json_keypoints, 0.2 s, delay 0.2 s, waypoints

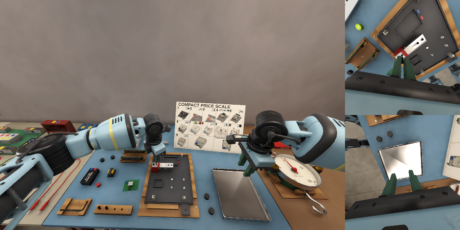R 388 -265 185, 0 1 -100, 100 1 0, 33. L 475 92 113, -1 0 -100, -80 -60 1, 8. Base. Camera 118 3 601, 84 3 -55, 3 -100 0
{"right": {"points": [387.8, -265.8, 305.0, 361.7, -265.3, 184.9, 415.0, -264.7, 185.1]}, "left": {"points": [475.5, 92.0, 232.6, 463.2, 83.4, 112.7, 486.1, 100.3, 112.6]}, "base": [0.0, 0.0, 0.000]}

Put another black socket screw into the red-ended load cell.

{"right": {"points": [388.0, -266.8, 305.9, 361.8, -265.3, 185.9, 414.5, -265.0, 185.9]}, "left": {"points": [475.2, 91.8, 231.4, 466.3, 85.6, 111.5, 482.6, 97.2, 111.3]}, "base": [0.1, -0.2, 0.000]}
